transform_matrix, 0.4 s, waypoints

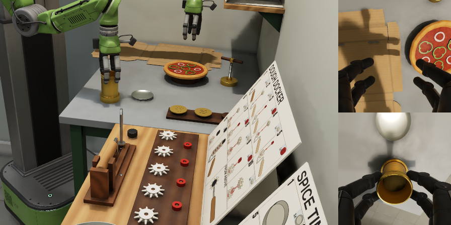R 453 -22 87, 1 0 -100, 87 -49 1, 40, tips 19 -28 146, 18 28 146, -18 29 146, -18 -29 146. L 419 443 150, 0 0 -100, 49 -87 0, 71, tips 18 44 146, 18 -44 147, -18 -44 147, -18 43 147. Base. Camera 1425 -793 605, -59 66 -46, 72 69 6
right matrix: 0.486 0.874 0.008 0.453 0.874 -0.486 0.002 -0.022 0.005 0.006 -1.000 0.087; gripper: 0.040; thumb: 0.019 -0.028 0.146; index: 0.018 0.028 0.146; middle: -0.018 0.029 0.146; ring: -0.018 -0.029 0.146
left matrix: 0.874 0.487 0.000 0.419 0.487 -0.874 -0.002 0.443 -0.001 0.001 -1.000 0.150; gripper: 0.071; thumb: 0.018 0.044 0.146; index: 0.018 -0.044 0.147; middle: -0.018 -0.044 0.147; ring: -0.018 0.043 0.147
base: 0.000 0.000 0.000

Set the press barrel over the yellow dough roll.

right matrix: 0.503 0.864 0.000 0.453 0.864 -0.503 -0.006 -0.023 -0.005 0.003 -1.000 0.087; gripper: 0.046; thumb: 0.019 -0.031 0.146; index: 0.018 0.031 0.146; middle: -0.018 0.033 0.146; ring: -0.018 -0.031 0.146
left matrix: 0.874 0.487 -0.001 0.419 0.487 -0.874 -0.001 0.443 -0.002 0.000 -1.000 0.149; gripper: 0.072; ring: -0.018 0.044 0.147
